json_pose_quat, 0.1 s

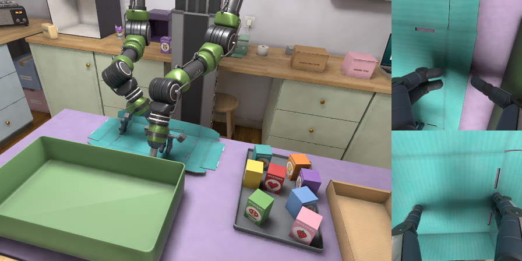R 485 -69 16, 1 -1 -100, -2 -100 1, 126, tips 0 -75 145, 12 73 146, -12 74 147. L 604 54 18, -13 1 -99, 99 -7 -13, 46, tips 0 32 130, 12 -31 131, -12 -30 131. Base. Camera 1205 279 577, -81 -15 -57, -23 97 6
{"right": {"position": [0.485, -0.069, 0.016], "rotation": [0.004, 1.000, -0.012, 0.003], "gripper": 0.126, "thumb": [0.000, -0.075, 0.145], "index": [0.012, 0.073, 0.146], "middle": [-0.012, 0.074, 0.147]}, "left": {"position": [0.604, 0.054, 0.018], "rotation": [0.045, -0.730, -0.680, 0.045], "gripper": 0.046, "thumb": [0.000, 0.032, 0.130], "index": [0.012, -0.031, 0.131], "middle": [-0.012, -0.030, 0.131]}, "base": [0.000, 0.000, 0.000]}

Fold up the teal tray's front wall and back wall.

{"right": {"position": [0.481, -0.071, 0.003], "rotation": [-0.001, 1.000, -0.002, -0.003], "gripper": 0.116, "thumb": [0.000, -0.065, 0.148], "index": [0.012, 0.066, 0.149], "middle": [-0.012, 0.065, 0.150]}, "left": {"position": [0.604, 0.053, 0.007], "rotation": [0.043, -0.732, -0.679, 0.043], "thumb": [0.000, 0.033, 0.130], "middle": [-0.012, -0.031, 0.131]}}
